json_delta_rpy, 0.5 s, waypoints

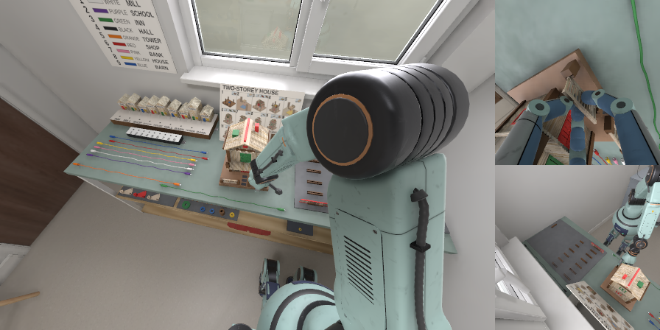R 393 248 808, 33 7 -94, -52 84 -12, 3, tips 0 -6 146, 12 8 147, -7 4 146. Base. Camera 42 225 1478, 53 11 -84, 21 -98 0

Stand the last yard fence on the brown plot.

{"arm": {"position": {"x": 0.2, "y": -1.5, "z": -3.7}, "rotation": {"roll": 6.5, "pitch": 0.5, "yaw": -0.8}, "grip": 0.00, "thumb": {"thumb_x": 0.0, "thumb_y": 3.2, "thumb_z": -1.1}, "index": {"index_x": -6.0, "index_y": -3.5, "index_z": -2.8}, "middle": {"middle_x": 4.0, "middle_y": -2.7, "middle_z": -2.0}}, "base": {"forward": 0.0, "left": -0.2, "turn_left": 0.0}}
